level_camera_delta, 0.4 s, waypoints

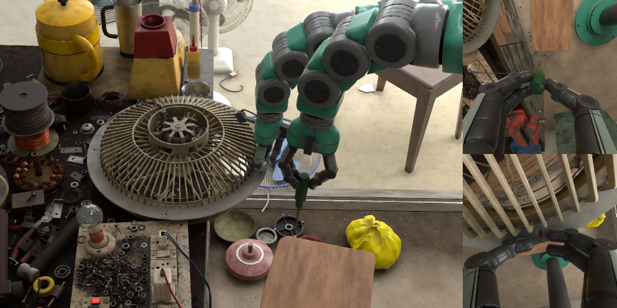R 111 1100 1172, 0 100 0, 43 0 90, 15, tips 0 -16 129, 12 16 130, -12 15 130. L 162 891 906, -4 100 1, 95 4 -32, 12, tips 0 14 145, 12 -16 146, -12 -13 146. Camera 1163, 2 67 74, 100 -3 0

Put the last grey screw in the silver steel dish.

R500503500500500500498t500503500i500498500m500498500 L500500499501500500489t500482492i500517493m500513494
